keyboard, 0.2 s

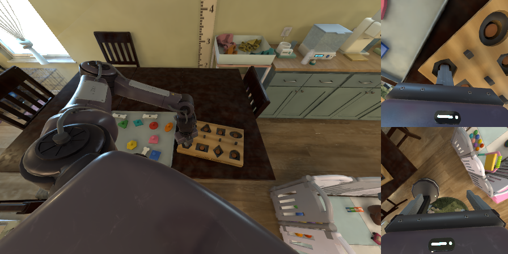R 550 370 5, 0 100 0, 82 0 -57, 110. L -22 635 328, -1 100 0, 88 1 48, 0. Base. Head 35 55. Camera 671, 0 82 57, 100 0 0

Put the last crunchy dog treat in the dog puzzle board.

L> d1 r6
